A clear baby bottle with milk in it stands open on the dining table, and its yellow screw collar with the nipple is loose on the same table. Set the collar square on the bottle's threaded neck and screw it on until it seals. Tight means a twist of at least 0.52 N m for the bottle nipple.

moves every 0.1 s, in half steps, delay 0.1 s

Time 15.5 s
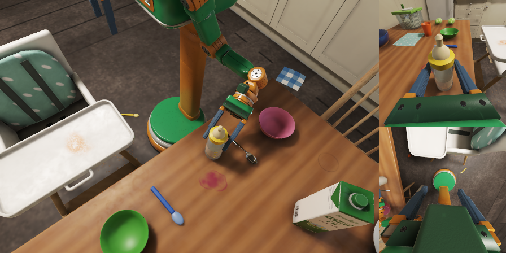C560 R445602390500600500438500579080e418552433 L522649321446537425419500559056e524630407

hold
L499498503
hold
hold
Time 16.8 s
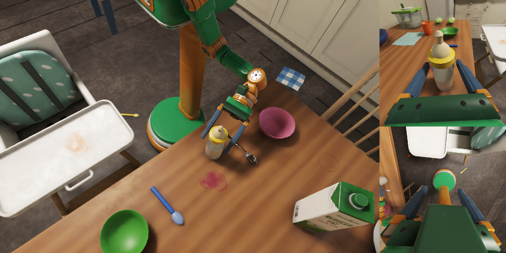C560 R445602390500600500438500579080e418552433 L522651321445537425419500559070e523631407

L500526504
L499518503
L499510503
hold
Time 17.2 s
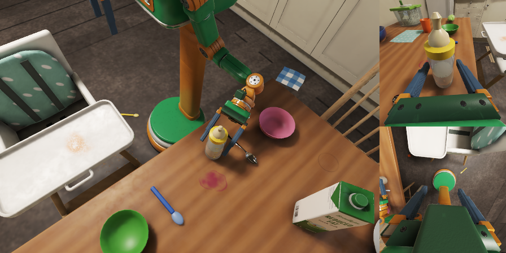C560 R445602390500600500438500579080e418552433 L522656321445537425419500559070e522631406

hold
L501500502500500500460
L501500502500500500460
L501498502500500500460
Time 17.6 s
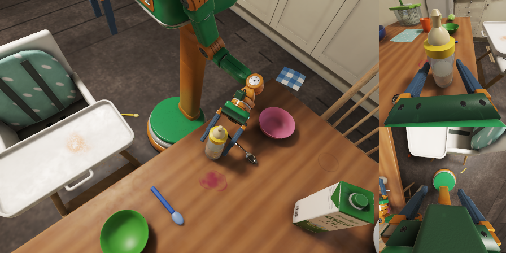C560 R445602390500600500438500579080e418552433 L522656321445537425419500559057e522631406

L499498503500500500490
L499498503499500498490
L499498503499500498490
hold
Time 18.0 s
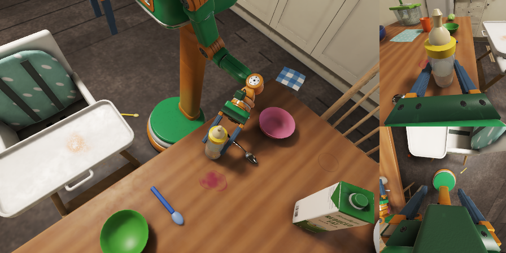C560 R445602390500600500438500579080e418552433 L522656321446538425419500559054e522631406

hold
hold
hold
L501484502
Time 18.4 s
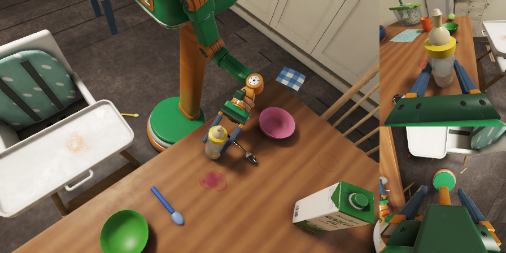C560 R445602390500600500438500579080e418552433 L522656321446538425419500559054e521631406

L501470502
L499464503
L499466503
L501478502
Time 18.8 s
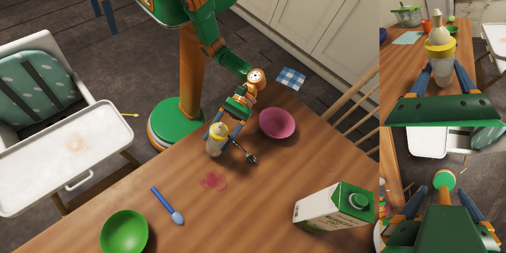C560 R445602390500600500438500579080e418552433 L522651321446538425419500559054e522631407

L501492502
hold
hold
hold
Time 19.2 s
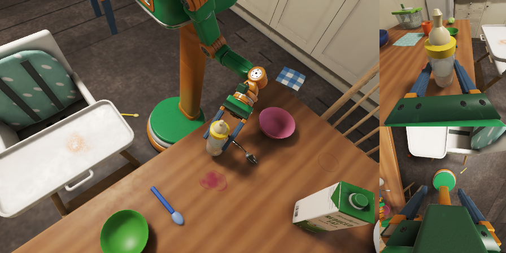C560 R445602390500600500438500579080e418552433 L522649321446538425419500559054e523631407

hold
L486498512500510500500
L467498524500522500500
L443498541502538499500
